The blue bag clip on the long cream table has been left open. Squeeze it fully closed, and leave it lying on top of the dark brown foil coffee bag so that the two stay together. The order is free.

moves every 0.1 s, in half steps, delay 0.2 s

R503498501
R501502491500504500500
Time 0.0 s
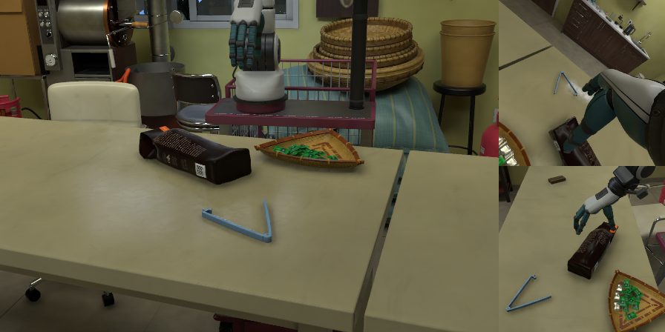C520 R500549564500600500478500403096t515488623i521606624m504606625r487607622e507457679

R500508477500508500500
R497518452500514500500
R496528427500522500500
R495534412500526500500
R496536408498528501500
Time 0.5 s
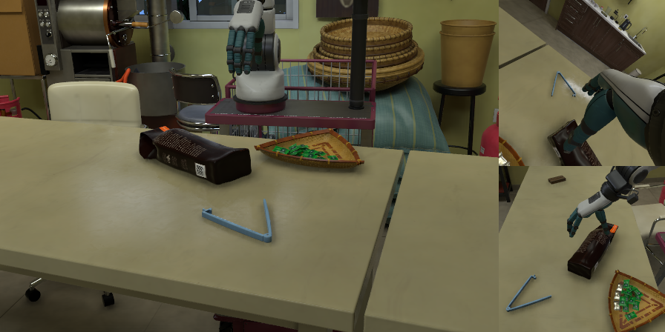C520 R499552556500600501470501405096t515488623i521606624m504606625r487607622e506458672

R493534411498528501500
R494536408498530501500
R494538408499530503500
R495538410499528503500
R495540410498528501500
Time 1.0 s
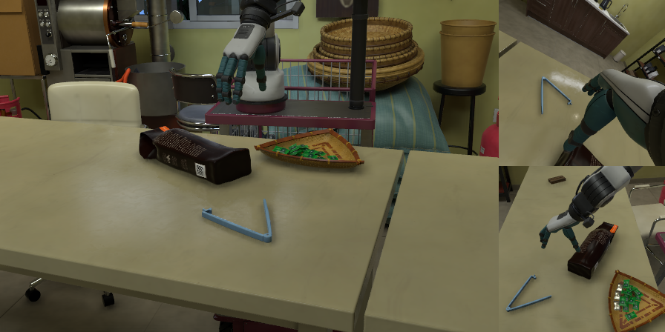C520 R497562532501600501446501416096t515488623i521606624m504606625r487607622e506464644

R494542415498528501500
R495548417498528501500
R496554420498526501500
R496564425498528501500
R497568435498528501500
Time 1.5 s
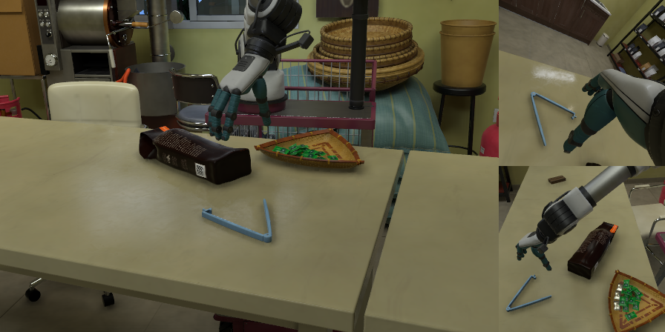C520 R495575508500600500426500433096t515488623i521606624m504606625r487607622e511479618

R497576450498526501500
R496584467498526501500
R500570483500522500500
R500546496501514502500
R500524500498508501500
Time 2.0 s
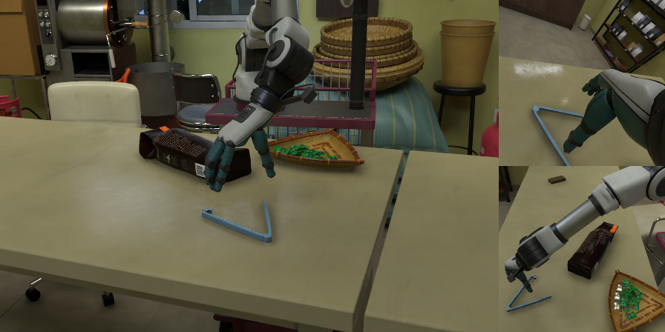C520 R494596494500600500412500453096t515488623i521606624m504606625r487607622e516501597

R501508502
hold
hold
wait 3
R501494504
hold
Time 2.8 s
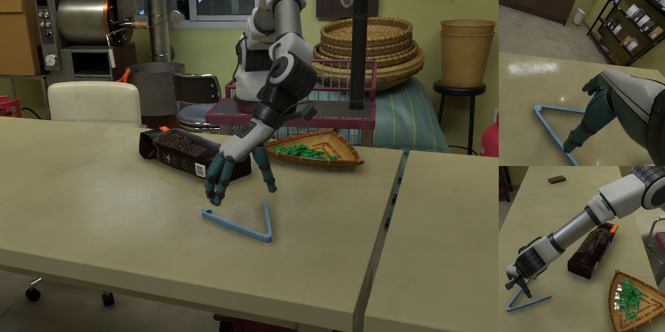C520 R494601493500600500409500458096t515488623i521606624m504606625r487607622e518506594

hold
hold
R505520502
R510544503
R507558502
R503556501e501532480
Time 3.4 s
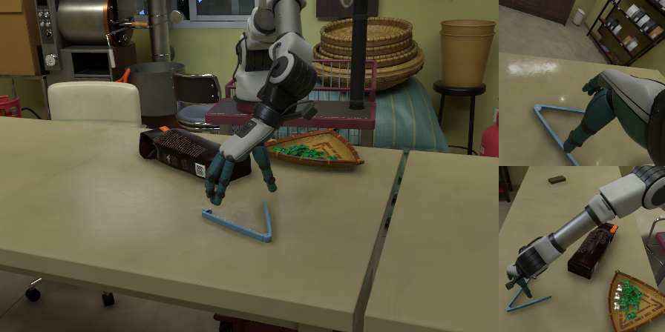C520 R494601494500600499409500458096t515488623i521606624m504606625r487607622e518506594

R501542502e498526484
R501524504e498518490
R503508503
R501500502
hold
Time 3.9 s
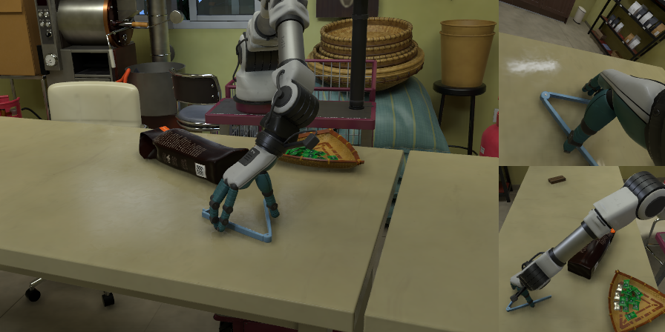C520 R495615494500600500409500458096t515488623i521606624m504606625r487607622e519513590

hold
Rt500511501i500489501m500488500r500488500
hold
Rt500513501i500487500m500488500r500489500
Rt500512500i500489500m500488500r500488500
Rt500512500i500488500m500488500r500488500
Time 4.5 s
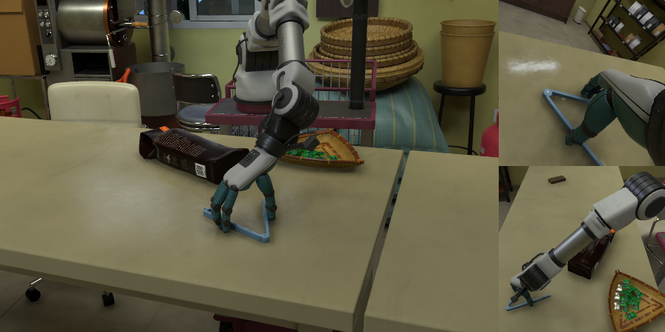C520 R495615494500600500409500458082t515498624i521595625m504596625r488596622e519513590

Rt500511500i500488500m500488500r500489500
R501498502t500511500i500488500m500488500r500488500
Rt500510500i500488500m500488500r500488500
Rt500509500i500488500m500488500r500488500
Rt500509500i500488500m500488500r500487500
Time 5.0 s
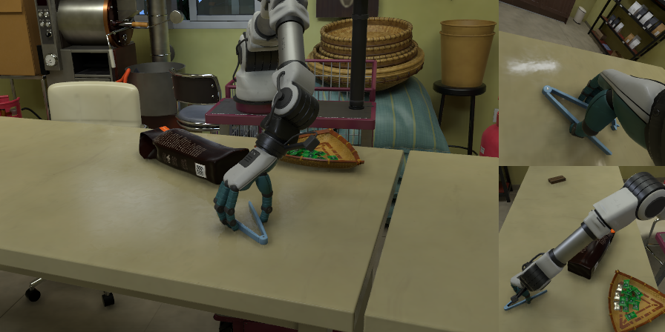C520 R495615494500600500409500458046t515516625i521575625m504577625r488577622e519513590

Rt500510500i500489500m500488500r500488500
Rt500511500i500494500m500495500r500494500
Rt500503500i500498500m500495500r500496500
Rt501511497i500493498m500498499r500495500
Rt502521493i499486495m500494497r500496499
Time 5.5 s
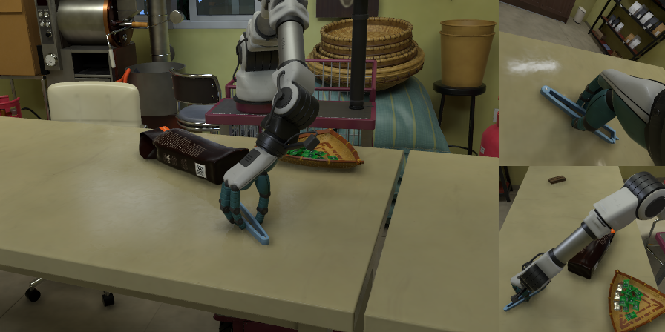C520 R495615494500600499409500458023t515525625i521563626m504563626r487562622e519513590

Rt503530489i499482493m500493496r501495498
Rt502525491r501494498
Rt502525490i499482493m501492497r500495498
hold
hold
